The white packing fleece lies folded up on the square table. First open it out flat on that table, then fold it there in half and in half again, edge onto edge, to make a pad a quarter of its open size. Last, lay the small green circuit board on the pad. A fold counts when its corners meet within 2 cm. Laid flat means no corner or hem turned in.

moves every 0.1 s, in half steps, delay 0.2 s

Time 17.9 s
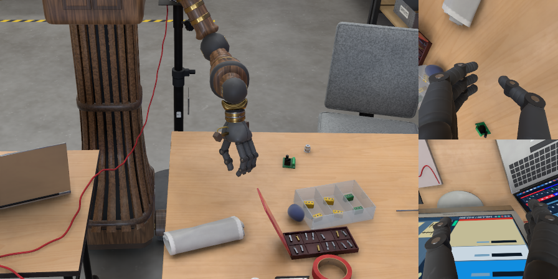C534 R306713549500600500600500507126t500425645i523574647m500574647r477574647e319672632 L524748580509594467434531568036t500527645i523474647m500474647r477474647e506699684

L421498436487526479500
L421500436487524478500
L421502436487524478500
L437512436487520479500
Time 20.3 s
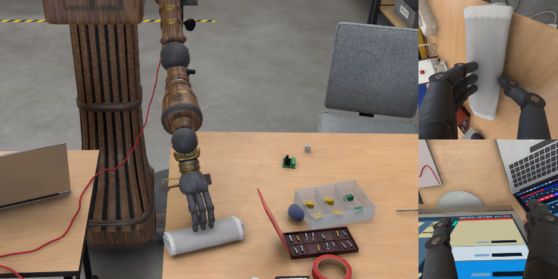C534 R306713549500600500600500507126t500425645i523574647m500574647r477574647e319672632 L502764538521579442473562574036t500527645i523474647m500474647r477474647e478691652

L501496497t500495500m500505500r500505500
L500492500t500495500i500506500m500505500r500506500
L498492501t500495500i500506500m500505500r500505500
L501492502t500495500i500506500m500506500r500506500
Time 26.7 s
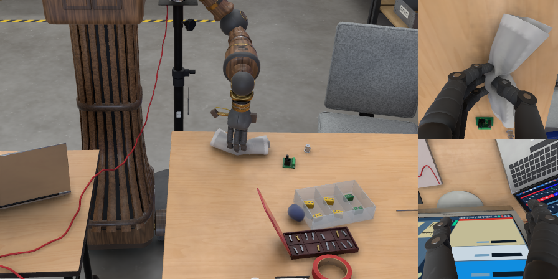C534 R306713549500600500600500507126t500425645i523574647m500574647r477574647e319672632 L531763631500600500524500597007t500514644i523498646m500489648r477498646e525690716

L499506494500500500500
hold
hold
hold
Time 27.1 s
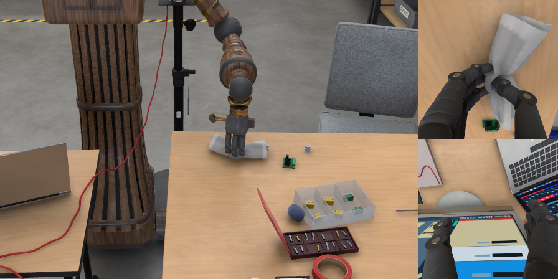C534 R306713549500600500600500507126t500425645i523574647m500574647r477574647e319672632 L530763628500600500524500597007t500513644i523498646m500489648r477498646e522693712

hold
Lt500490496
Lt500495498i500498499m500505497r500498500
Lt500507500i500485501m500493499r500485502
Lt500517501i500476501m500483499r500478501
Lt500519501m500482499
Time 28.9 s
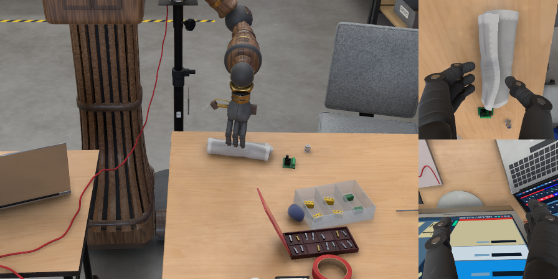C534 R306713549500600500600500507126t500425645i523574647m500574647r477574647e319672632 L531753633500600500524500597049t500536645i523470646m500469646r477469647e531684718

L502510508500494500500t500499500i500498500m500498500r500499500
L503520514500486500500
L502528513500488500500
L500528504500492500500
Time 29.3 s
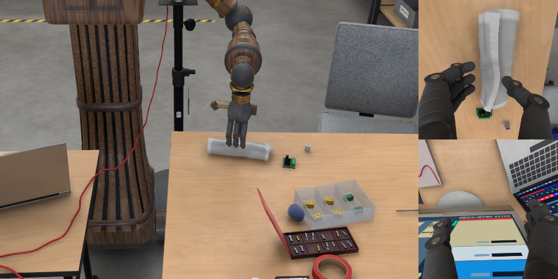C534 R306713549500600500600500507126t500425645i523574647m500574647r477574647e319672632 L531756634500600500519500598047t500533645i523468646m500469646r477469647e531684719

L498520492
L497510481
L496502475
L496498473
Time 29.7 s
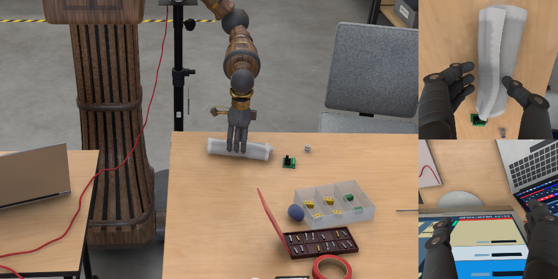C534 R306713549500600500600500507126t500425645i523574647m500574647r477574647e319672632 L531760633500600500515500599048t500533645i523468646m500468646r477468647e527688717

L494496474
L495496476
L496496475
L497498477
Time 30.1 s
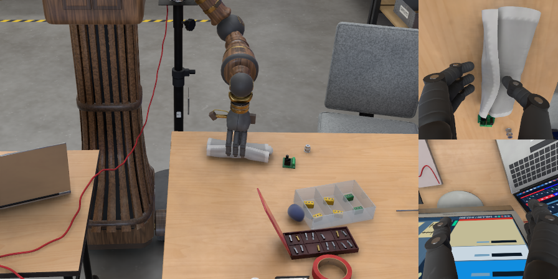C534 R306713549500600500600500507126t500425645i523574647m500574647r477574647e319672632 L530760627500600500515500599048t500533645i523468646m500468646r477468647e523691712

L497498486
hold
hold
hold
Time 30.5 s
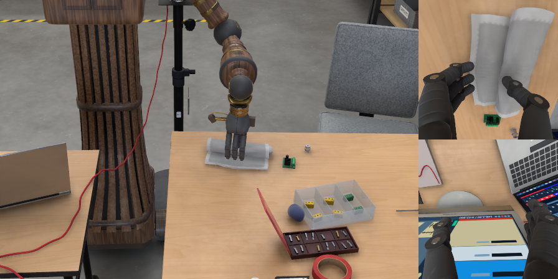C534 R306713549500600500600500507126t500425645i523574647m500574647r477574647e319672632 L530760623500600500515500599048t500533645i523468646m500468646r477468647e521693708

hold
L499502485506500499500t500496500i500504500m500504500r500504500
L496504473510498497500t500495500r500505500
L494510470510498497500t500495500i500504500m500504500r500505500
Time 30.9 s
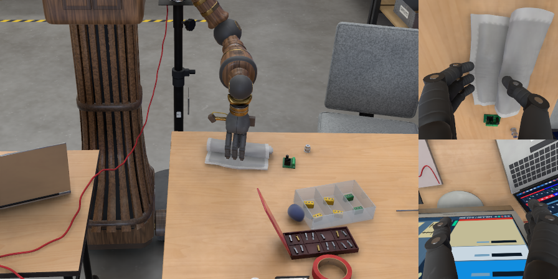C534 R306713549500600500600500507126t500425645i523574647m500574647r477574647e319672632 L530760623500600502515498599047t500533645i523468646m500468646r477469647e520694706

L496516478508498498500t500496500i500504500m500504500r500504500
L496520488504500500500t500497499i500501500m500501500r500501499
L497522495t500498500i500502500m500502500r500501500
L498524496t500497499r500502500
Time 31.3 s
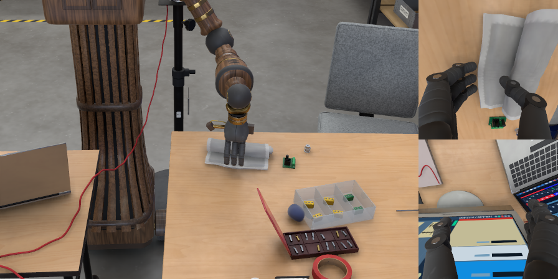C534 R306713549500600500600500507126t500425645i523574647m500574647r477574647e319672632 L529763618501600508514492599038t500528645i523473646m500473646r477474646e514698698

L498522496t500493499i500503500m500503500r500504500
Lt500499500i500500501m500501500r500501500
L500502500t500502500i500501500r500499500
L501502502t500498501i500503501m500503501r500503501
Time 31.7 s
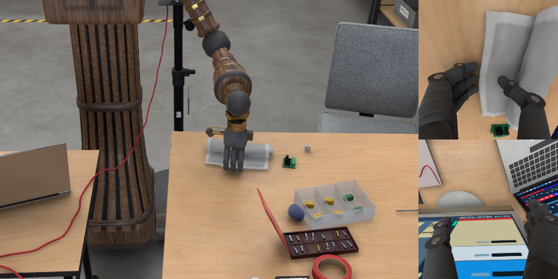C534 R306713549500600500600500507126t500425645i523574647m500574647r477574647e319672632 L528767617501600508514492599031t500524644i523475646m500475646r477477646e512699696

Li500504500m500504500r500504500
Lm500504500
Lt500495500i500505500m500505500r500505500
Lt500495500i500505500m500505500r500505500
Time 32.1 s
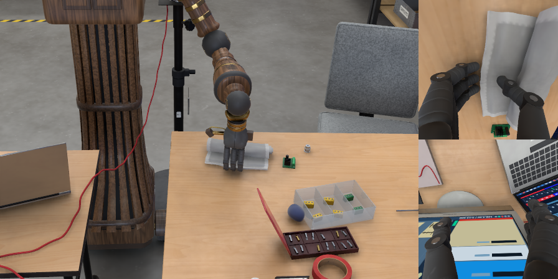C534 R306713549500600500600500507126t500425645i523574647m500574647r477574647e319672632 L528767617501600507514492599028t500523645i523477646m500478646r477479646e512699696

Lt500495500
Lt500495500i500505500m500505500r500505500
Lt500495500i500505500m500505500r500505500
Lt500495500i500505500r500505500
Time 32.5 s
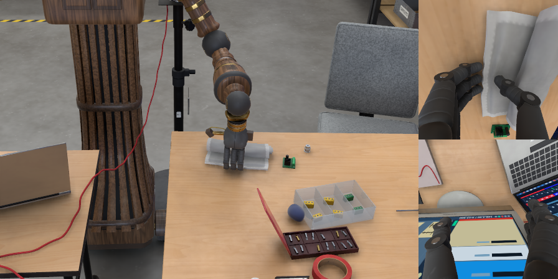C534 R306713549500600500600500507126t500425645i523574647m500574647r477574647e320672632 L528767617501600508514492599019t500519645i523482646m500482646r477484647e512699696

Lt500494500i500505500m500505500r500505500
Lt500494500i500505500m500505500r500505500
Lt500494500i500505500m500505500r500505500
Lt500494500i500505500m500505500r500505500
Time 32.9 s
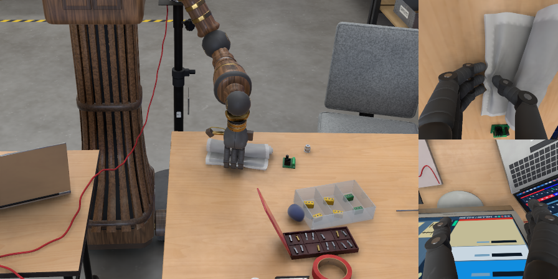C534 R306713549500600500600500507126t500425645i523574647m500574647r477574647e320672632 L529767617501600508514492599009t500514645i523488647m500487647r477489647e512699696

Lt500494499i500505500m500505500r500505500
Lt500493499i500505500m500506500r500505500
Lt500496499i500505500m500507499r500505500
Lt500499499i500505500m500507499r500506500
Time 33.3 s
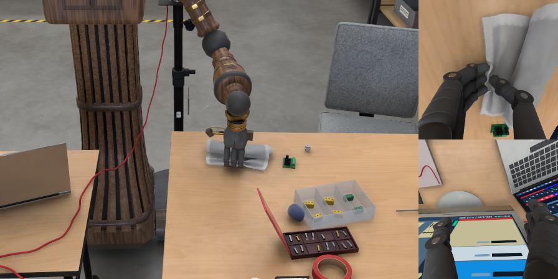C534 R306713549500600500600500507126t500425645i523574647m500574647r477574647e320672632 L528767617501600508514492599002t500510646i523493647m500490648r477494647e512699696

Li500506500m500503499
Lt500493498i500502499m500505498r500502499
Lt500488496i500503498m500507497r500503498
Lt500485494i500503497m500509496r500504497
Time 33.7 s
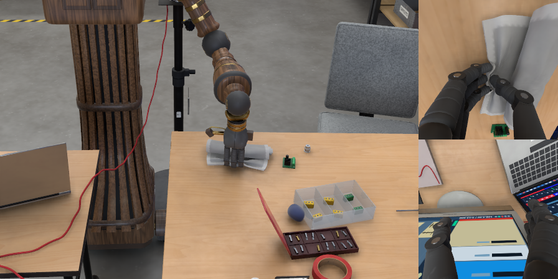C534 R306713549500600500600500507126t500425645i523574647m500574647r477574647e320672632 L528767617501600508514492599001t500510646i523498646m500492648r477499647e512699696

hold
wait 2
L501484502
L502464504497500499500
L501450506496500500500
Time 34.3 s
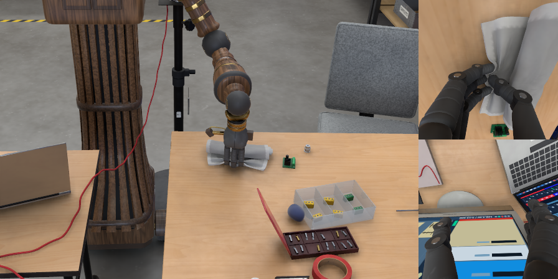C534 R306713549500600500600500507126t500425645i523574647m500574647r477574647e319672632 L528767617501600508514492599000t500508645i523500644m500491648r477501645e512698697

L500444509
L502438513501500502500
L502432513504500500500
L503432514506500499500
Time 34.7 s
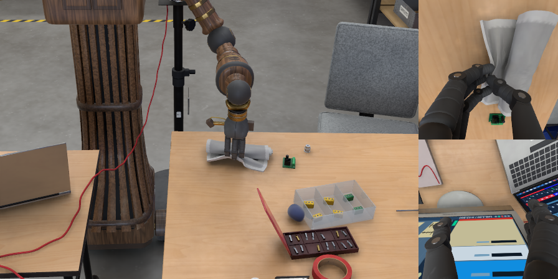C534 R306713549500600500600500507126t500425645i523574647m500574647r477574647e320672632 L529756619501600506514494599000t500506644i523501644m500489648r477502644e519695701

L503432514
L504432516504500500500
L504434516506500499500
L502444513
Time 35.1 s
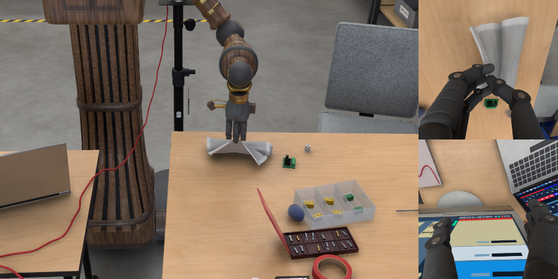C534 R306713549500600500600500507126t500425645i523574647m500574647r477574647e320672632 L529741622502600509514491599000t500505644i523501644m500489649r477502644e527689702

L502458508503500501500
L500478504
hold
hold
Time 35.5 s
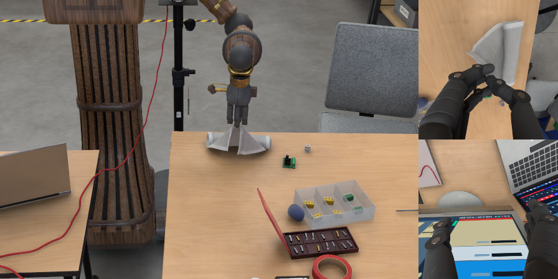C534 R306713549500600500600500507126t500425645i523574647m500574647r477574647e320672632 L530730624502599512514488598000t500504644i523501644m500489649r477502644e532684703

L501500502
hold
hold
hold
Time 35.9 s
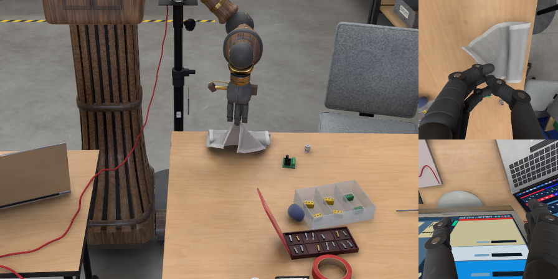C534 R306713549500600500600500507126t500425645i523574647m500574647r477574647e319672632 L530730625502599512514488598000t500504644i523501644m500489649r477502644e532684703

hold
hold
L500498500
hold
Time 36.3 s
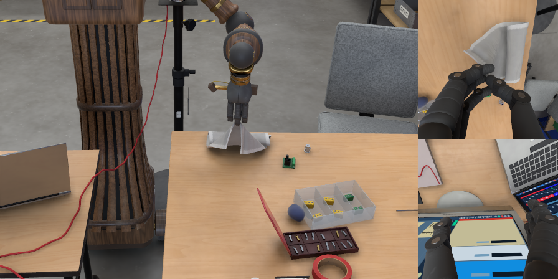C534 R306713549500600500600500507126t500425645i523574647m500574647r477574647e319672632 L530730625502599512514488598000t500504644i523501644m500489649r477502644e532684703

hold
hold
hold
hold
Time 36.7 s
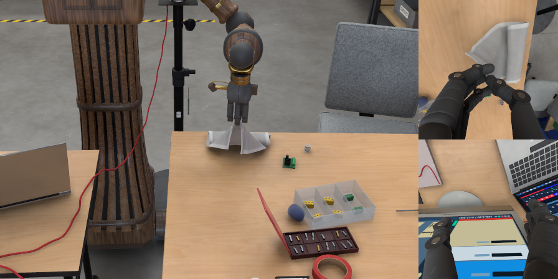C534 R306713549500600500600500507126t500425645i523574647m500574647r477574647e319672632 L530730624502599512514488598000t500504644i523501644m500489649r477502644e532684703

hold
hold
hold
hold
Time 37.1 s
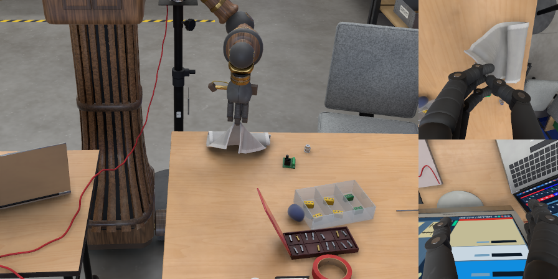C534 R306713549500600500600500507126t500425645i523574647m500574647r477574647e319672632 L530730624502599512514488598000t500504644i523501644m500489649r477502644e532684703

hold
hold
hold
hold
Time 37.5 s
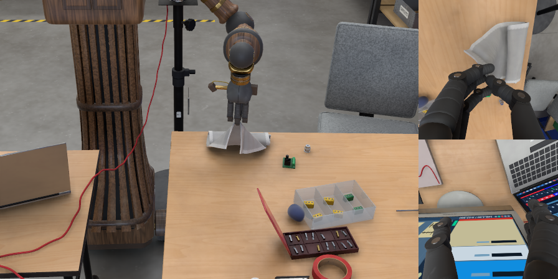C534 R306713549500600500600500507126t500425645i523574647m500574647r477574647e319672632 L530730624502599512514488598000t500504644i523501644m500489649r477502644e532684703

hold
hold
hold
hold
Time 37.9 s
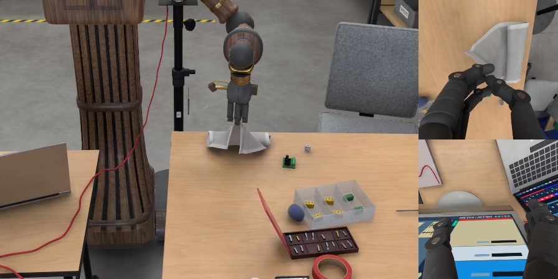C534 R306713549500600500600500507126t500425645i523574647m500574647r477574647e319672632 L530730624502599512514488598000t500504644i523501644m500489649r477502644e532684703

hold
hold
hold
hold
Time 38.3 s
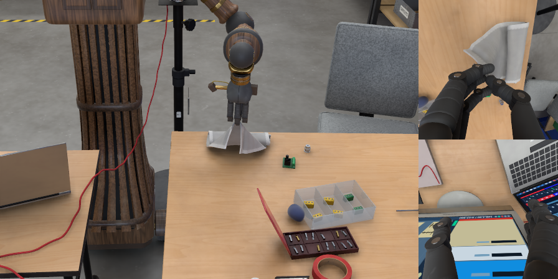C534 R306713549500600500600500507126t500425645i523574647m500574647r477574647e319672632 L530730624502599512514488598000t500504644i523501644m500489649r477502644e532684703

hold
hold
hold
hold
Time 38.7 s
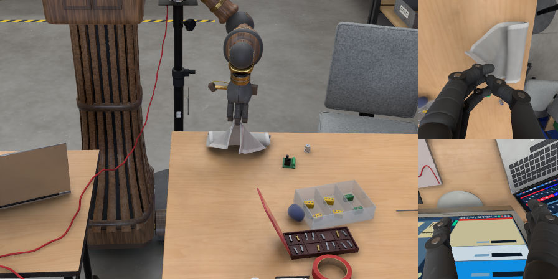C534 R306713549500600500600500507126t500425645i523574647m500574647r477574647e319672632 L530730624502599512514488598000t500504644i523501644m500489649r477502644e532684703

hold
hold
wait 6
L498480496498500501500
L497458495496500500500
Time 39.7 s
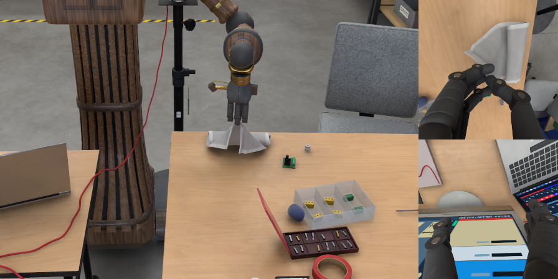C534 R306713549500600500600500507126t500425645i523574647m500574647r477574647e319672632 L530730624502599512514488598000t500504644i523501644m500489649r477502644e532684703

L496444493494500501500
L496440491492500502500
L496440491492500502500
L497440495494500501500
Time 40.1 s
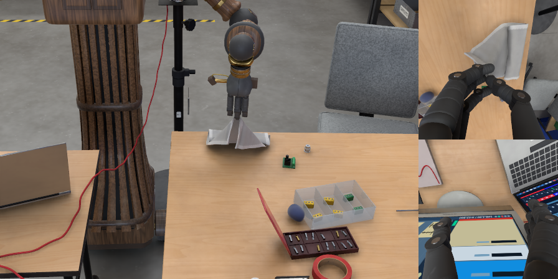C534 R306713549500600500600500507126t500425645i523574647m500574647r477574647e319672632 L529721623501600508515492599000t500504644i523501644m500489649r477502644e537677702

L496440497494500501500
L496442500
L496442502496500502500
L497444504496500502500
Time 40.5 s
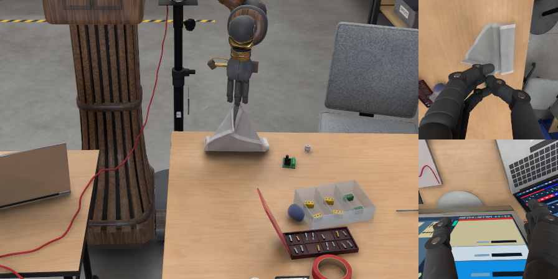C534 R306713549500600500600500507126t500425645i523574647m500574647r477574647e320672632 L528707622501600503515497599000t500504644i523501644m500489649r477502644e544668702

L498448505
L496458506498500501500
L497476504
hold
